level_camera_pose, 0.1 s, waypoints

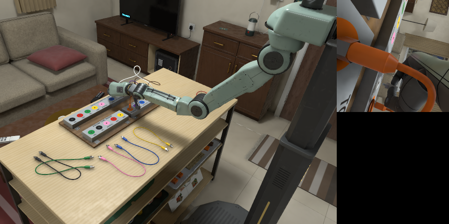R -231 848 1380, -15 42 89, -99 -2 -15, 0, tips 24 42 129, 25 66 131, 8 54 75, -13 52 67. Base. Camera 931, 5 58 81, 100 -9 0
R442712595485542589401498485000t500500500i500500500m500500500r500500500 B500500500

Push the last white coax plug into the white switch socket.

R442713595485542589401497485000t500507497i501493496r500499501
